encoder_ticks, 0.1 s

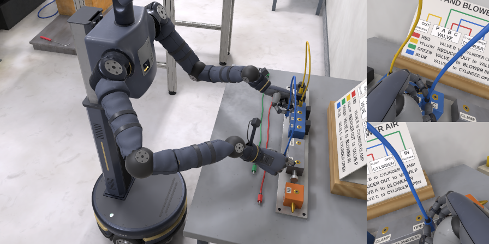R joints 59 50 -71 90 33 -29 108, 696 -200 92, 39 69 -61, 88 -48 3, 3, tips 18 34 106, 19 59 107, 6 45 62, -10 43 56, -22 42 50. L joints 33 7 -27 90 6 -56 80, 693 36 95, 42 -67 -60, -86 -51 -3, 3, tips 17 -34 106, 20 -58 108, 6 -45 63, -10 -44 55, -22 -42 51. Torso joints 703. Base. Camera 596 -1118 1057, -21 71 -68, 96 27 -1
2719,2615,1241,3069,2422,1713,3273,3,18,34,106,19,59,107,6,45,62,-10,43,56,-22,42,50,2425,2131,1744,3074,2122,1413,2959,3,17,-34,106,20,-58,108,6,-45,63,-10,-44,55,-22,-42,51,703,0,0,2048

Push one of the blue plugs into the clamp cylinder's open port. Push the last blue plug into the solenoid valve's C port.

2722,2610,1240,3062,2424,1713,3271,0,18,41,103,20,51,103,6,44,63,-10,43,55,-21,41,51,2430,2132,1740,3068,2122,1416,2963,0,18,-42,103,21,-49,103,6,-45,62,-11,-44,55,-21,-41,51,703,0,0,2048
